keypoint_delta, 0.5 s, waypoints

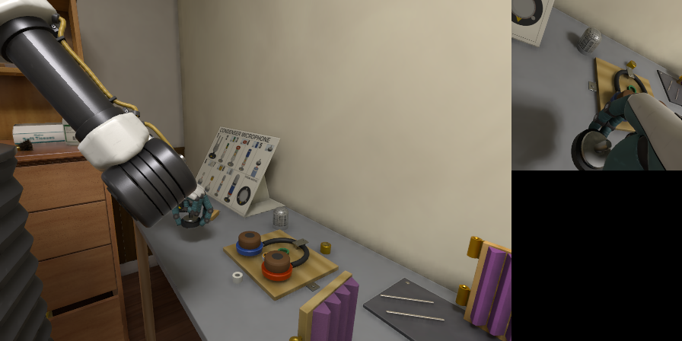R -167 323 682, 0 100 0, 99 0 14, 45, tips 15 16 125, 24 76 126, 6 75 126, -10 40 58, -21 41 53. Base. Camera 402, 0 26 97, 100 -2 0

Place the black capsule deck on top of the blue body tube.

R472452584520499484479499515t500516497i499492499m500492498r499501499l500501498
